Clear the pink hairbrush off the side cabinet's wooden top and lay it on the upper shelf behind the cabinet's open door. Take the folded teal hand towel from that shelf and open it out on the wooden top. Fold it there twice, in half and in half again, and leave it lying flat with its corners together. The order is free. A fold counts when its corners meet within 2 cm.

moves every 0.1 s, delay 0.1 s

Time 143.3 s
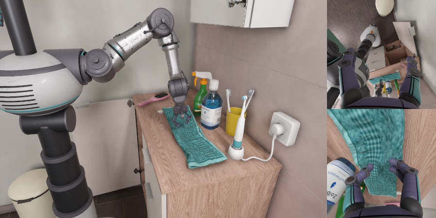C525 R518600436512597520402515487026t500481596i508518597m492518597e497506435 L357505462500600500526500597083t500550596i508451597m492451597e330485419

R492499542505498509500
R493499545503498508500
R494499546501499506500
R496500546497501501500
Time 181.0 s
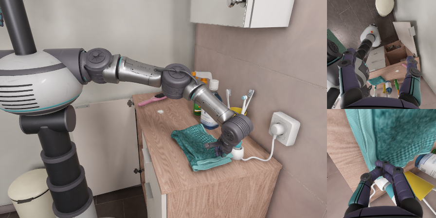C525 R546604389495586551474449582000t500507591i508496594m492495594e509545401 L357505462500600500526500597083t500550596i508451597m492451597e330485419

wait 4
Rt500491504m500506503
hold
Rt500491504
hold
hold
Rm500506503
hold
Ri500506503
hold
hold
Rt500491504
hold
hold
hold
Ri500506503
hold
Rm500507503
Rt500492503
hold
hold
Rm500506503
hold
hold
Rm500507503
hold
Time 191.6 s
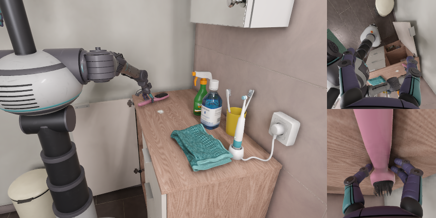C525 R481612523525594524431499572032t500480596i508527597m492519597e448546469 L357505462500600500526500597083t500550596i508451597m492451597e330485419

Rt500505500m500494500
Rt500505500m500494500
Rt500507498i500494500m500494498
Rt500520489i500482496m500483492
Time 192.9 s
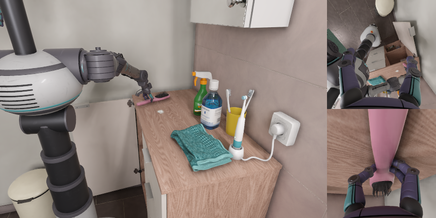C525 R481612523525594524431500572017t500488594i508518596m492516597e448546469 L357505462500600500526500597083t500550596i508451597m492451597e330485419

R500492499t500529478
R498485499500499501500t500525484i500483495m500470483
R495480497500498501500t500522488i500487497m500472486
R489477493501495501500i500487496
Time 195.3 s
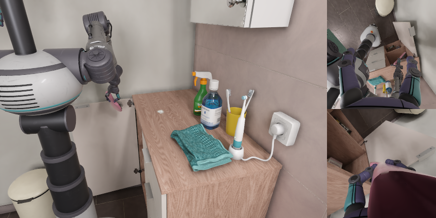C525 R434599493477593529405472515013t500490594i508512595m492516597e437507461 L357505462500600500526500597083t500550596i508451597m492451597e330485419

R500508500e499509499 L500509500e501510500
R500512499e500512499 L500512499e501514500
R500515499e500515499 L500515499e500517500
R500519500e500519500 L500519500e500520500
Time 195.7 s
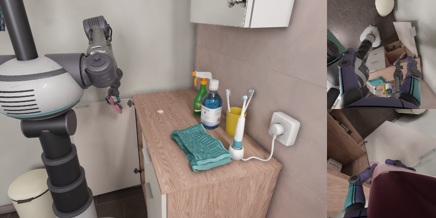C525 R434603492477593529405472515013t500490594i508512595m492516597e437511461 L357509462500600500526500597083t500550596i508451597m492451597e330489419

R500522500e499523501 L500523500e499521500
R500526500e498526502 L500526500e498522500
R500525500e498525501 L500525500e498522500
R500522500t500528480i500490496m500464474e499523500 L500523499e499522500
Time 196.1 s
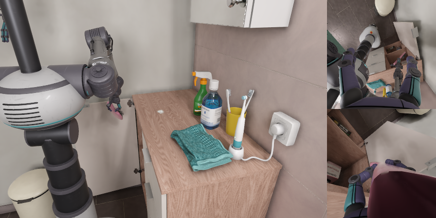C525 R434614493477593529405472515013t500490594i508512595m492516597e436520462 L357520462500600500526500597083t500550596i508451597m492451597e329497419

R500520500e500520499 L500521499e500521500
R500520499e500520500 L500520499e501521500
R500521499e500521500 L500520500e501521500
R500521500e500521500 L500521500e500522501
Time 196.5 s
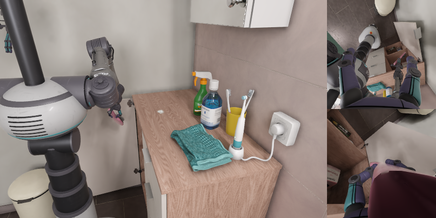C525 R434623492477593529405472515013t500490594i508512595m492516597e436530462 L357529462500600500526500597083t500550596i508451597m492451597e329507419

R500522500e500522500 L500522500e500522501
R500520500e500521500 L500521500e500521500
R500519500e500519499 L500519499e501520500
R501520500e500521500 L500520499e500521500
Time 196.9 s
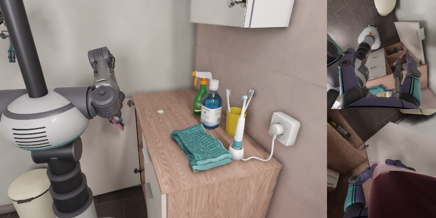C525 R434632493477593529405472515013t500490594i508512595m492516597e436539462 L357538462500600500526500597083t500550596i508451597m492451597e329516419

R501521500e500521500 L500521500e500521500
R500520500e500520500 L500520500e500521500
R500521499e500521500 L500521500e500521500
R500521499e500521500 L500521500e500521500
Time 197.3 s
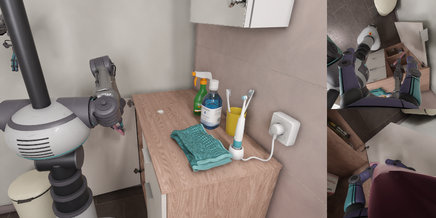C525 R434641493477593529405472515013t500490594i508512595m492516597e436548462 L357547462500600500526500597083t500550596i508451597m492451597e329525419

R500520500e500520500 L500520500e500521500
R500519500e500519499 L500520499e500520500
R500520500e499521500 L500521499e500521500
R500520500e500521500 L500521500e500521500
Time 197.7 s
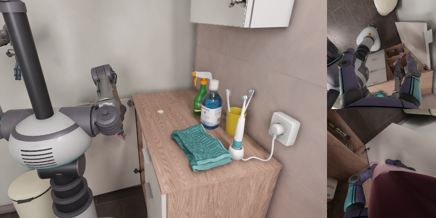C525 R434650492477593529405472515013t500490594i508512595m492516597e436557462 L357556462500600500526500597083t500550596i508451597m492451597e329534419

R500521500e500521500 L500521500e500521500
R500520500t500527481m500464473e500520500 L500520500e501521500
R500520500e500520499 L500520499e501521500
R500521500e500522500 L500522499e500522500
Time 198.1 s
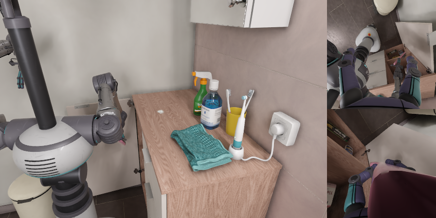C525 R434660493477593529405472515013t500490594i508512595m492516597e436568462 L357566462500600500526500597083t500550596i508451597m492451597e329545419

R500522500e500522500 L500522500e500522501
R500522500e499522500 L500521500e500522501
R500521500e500521500 L501521500e500521500
R500520499e500520500 L500521500e500521500
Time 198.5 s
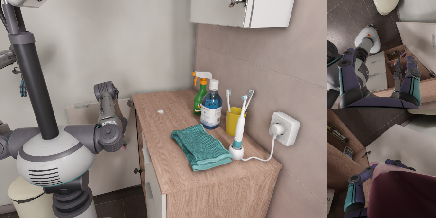C525 R434668493477593529405472515013t500490594i508512595m492516597e436575462 L357574462500600500526500597083t500550596i508451597m492451597e329552419

R500520500e500520500 L500520500e500521500
R500520500e499521500 L500520499e500521500
R500520500e500520500 L500521499e500521500
R500519500e501519499 L500519500e501520500
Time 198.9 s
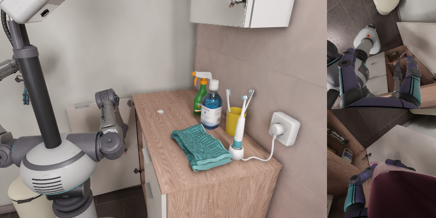C525 R434677493477593529405472515013t500490594i508512595m492516597e436584462 L357583462500600500526500597083t500550596i508451597m492451597e329561419

R500515500i500491497m500464472e502516498 L500515500e503519501
R500511499e501512497 L500512500e503516501
R500508499e500508499 L500508500e502511501
R500504500e500505500 L500504500
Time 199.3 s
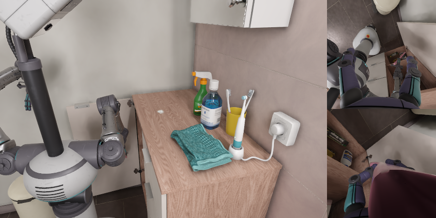C525 R434683492477593529405472515013t500490594i508512595m492516597e437591461 L357589462500600500526500597083t500550596i508451597m492451597e330569419

Re500502501
hold
hold
hold
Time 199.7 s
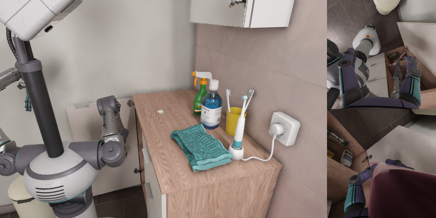C525 R434684492477593529405472515013t500490594i508512595m492516597e437592461 L357590462500600500526500597083t500550596i508451597m492451597e330570419

R501500501
R503500502502499499500
R507500504504499499500
R514501507507499499500
R520501510510499499500e502508504
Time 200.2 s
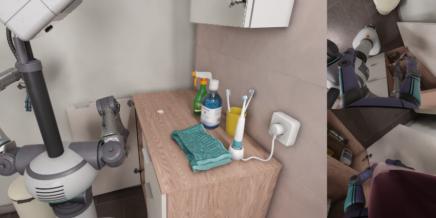C525 R436684493478592531405473513013t500490594i508512595m492516597e436593462 L357590462500600500526500597083t500550596i508451597m492451597e330570419

R525502513512499497500e506509506
R530503514512500494500
R532505513510502491500
R532506512507504489500t500527482
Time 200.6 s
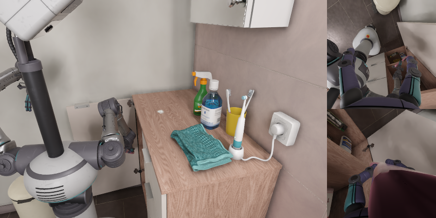C525 R446685499481587545403475508013t500490594i508512595m492516597e437597464 L357590462500600500526500597083t500550596i508451597m492451597e330570419

R532506511506506488500
R532506511505507487500e501516505
R532507511505507487500e502516505
R533508510505507487500
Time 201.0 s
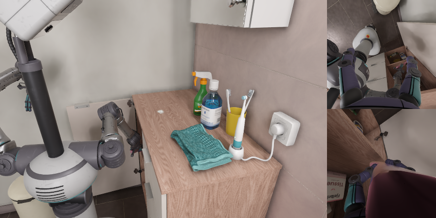C525 R460688504500584554401491514013t500489594i508512595m492516597e437603466 L357590462500600500526500597083t500550596i508451597m492451597e330570419

R532507510505507487500
R531507510504507487500
R528506509504506488500
R524505508504505490500
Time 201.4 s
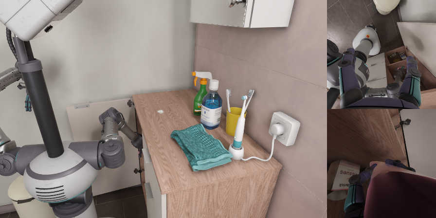C525 R474691509521578558403509524013t500489595i508512595m492516597e436613468 L357590462500600500526500597083t500550596i508451597m492451597e330570419

R517503506503504493500
R511502503501503495500
R505501501
hold
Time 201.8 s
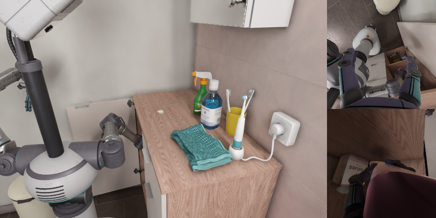C525 R482692511534573559406519530013t500489595i508512595m492516597e436619468 L357590462500600500526500597083t500550596i508451597m492451597e330570419

R501499500501500500500
hold
R500500500
hold
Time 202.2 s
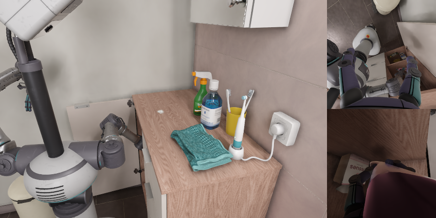C525 R483692511534573560407519530013t500489595i508512595m492516597e436620468 L357590462500600500526500597083t500550596i508451597m492451597e330570419

R500503500
R500506500499500501500
R500511500498501502500
R500515500498501503500
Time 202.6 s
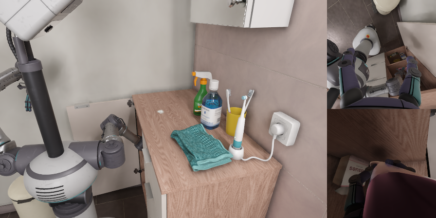C525 R483694511533574559406518530013t500489595i508512595m492516597e436621468 L357590462500600500526500597083t500550596i508451597m492451597e330570419

R500517500498500504500
R500518500497500504500
R500516500497501503500
R500514500497501503500
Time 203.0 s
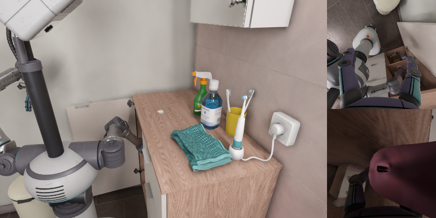C525 R483702511530577556406515530013t500489595i508512596m492515597e441624469 L357590462500600500526500597083t500550596i508451597m492451597e330570419

R501512500497500503500t500525485i500492497m500466475
R500511500497500502500t500519491i500497499m500470480
R500508500m500470481
R500505500499500501500i500496498
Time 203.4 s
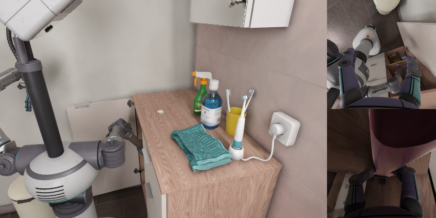C525 R483707511528580552406513531015t500488595i508514597m492515596e445627469 L357590462500600500526500597083t500550596i508451597m492451597e330570419

R500502500499500501500t500521489m500471482
Rt500525485i500493497m500470480
R500502499t500528482i500490496m500468478
Rt500530479i500487495m500467476
Rt500524486i500490496m500472484
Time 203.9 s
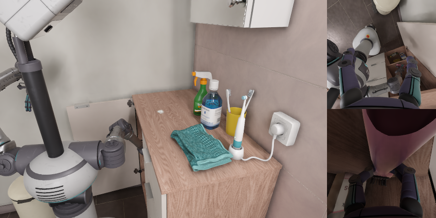C525 R483707512527581552406512531014t500488596i508513596m492515595e446628469 L357590462500600500526500597083t500550596i508451597m492451597e330570419

Rt500509497i500497499m500489497
R500501499t500499500i500501500m500500501
Rm500501500
Rt500499500i500502500
Rm500500499
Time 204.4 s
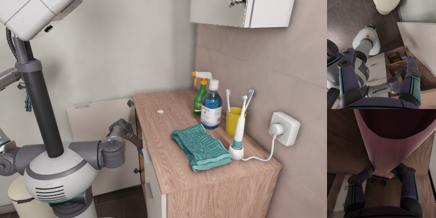C525 R483707512527581552406512531018t500486596i508513596m492516596e446628469 L357590462500600500526500597083t500550596i508451597m492451597e330570419

Rt500498500i500505501m500502500
Rt500492500i500510501m500507501
Rt500488500i500516501m500512501
Rt500489500i500520501
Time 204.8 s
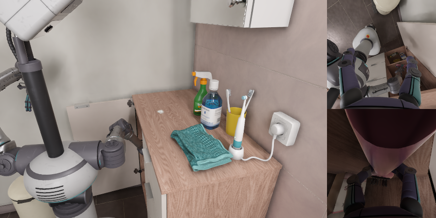C525 R483708511527581552406512531022t500483596i508514596m492519596e446628469 L357590462500600500526500597083t500550596i508451597m492451597e330570419

Ri500521500m500505500
R500501500t500497500i500521500m500501500
Ri500520500
Ri500518500
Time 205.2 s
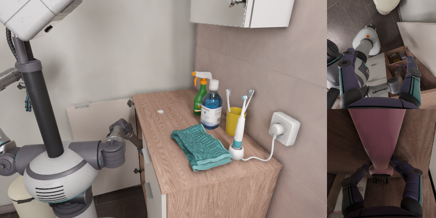C525 R483707511527581552406512531042t500472596i508524595m492528597e446627469 L357590462500600500526500597083t500550596i508451597m492451597e330570419

Ri500517500
R499501500
R499500500
hold
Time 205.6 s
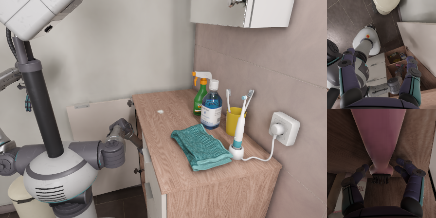C525 R483707511527581552406512531046t500472596i508531596m492527597e446627469 L357590462500600500526500597083t500550596i508451597m492451597e330570419

Ri500510500
Ri500507500
R500500500i500505501
R500497500i500503501
R499492500i500501501
R499483500i500494500
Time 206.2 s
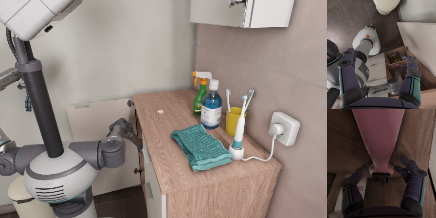C525 R483706511527581552406512530049t500472596i508538597m492527597e446626469 L357590462500600500526500597083t500550596i508451597m492451597e330570419

R499476500i500490500
R496474499
R490475497501500501500
R481478493501499502500i500497500
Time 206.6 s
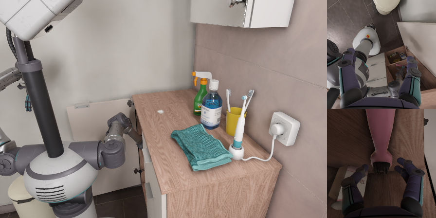C525 R482698511527581552406512530045t500472596i508530597m492527597e444618469 L357590462500600500526500597083t500550596i508451597m492451597e330570419

R472481489501498503500
R466483487501498503500
R464484487501498503500e476479489
R463486486500497504500e484477489
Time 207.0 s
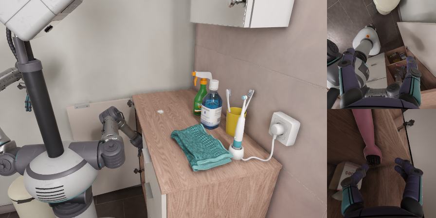C525 R471689507523581554405509529044t500472596i508527597m492527597e435609467 L357590462500600500526500597083t500550596i508451597m492451597e330570419

R462488486499496504500e489476489
R463489486498494504500e492477489
R465490487497494504500e494480489
R473493490498495503500e498485492
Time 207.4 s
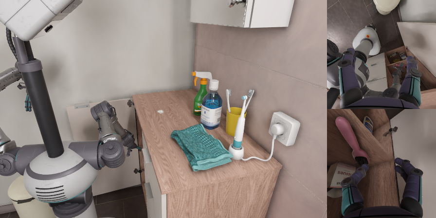C525 R455684501516583554403504523044t500472596i508527597m492527597e429599462 L357590462500600500526500597083t500550596i508451597m492451597e330570419

R483496494498497502500e501490496
R492498497e501494498
Re501498499
hold
